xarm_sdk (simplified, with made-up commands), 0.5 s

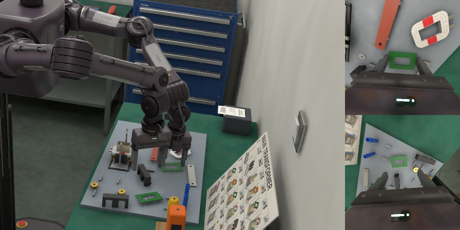R 497 -205 146, 0 0 -100, -86 -50 0, 83. L 558 12 24, 0 0 -100, 94 34 0, 75. Base. Camera 618 -1462 975, -5 89 -46, 99 11 12
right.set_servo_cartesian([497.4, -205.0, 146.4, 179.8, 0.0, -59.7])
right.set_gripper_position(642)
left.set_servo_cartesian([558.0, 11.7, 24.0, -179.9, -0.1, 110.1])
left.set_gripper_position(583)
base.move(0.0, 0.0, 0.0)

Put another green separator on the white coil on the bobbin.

right.set_servo_cartesian([497.3, -204.9, 146.7, 179.8, 0.0, -59.7])
left.set_servo_cartesian([486.1, 12.9, 90.7, -179.9, -0.1, 102.2])
left.set_gripper_position(522)
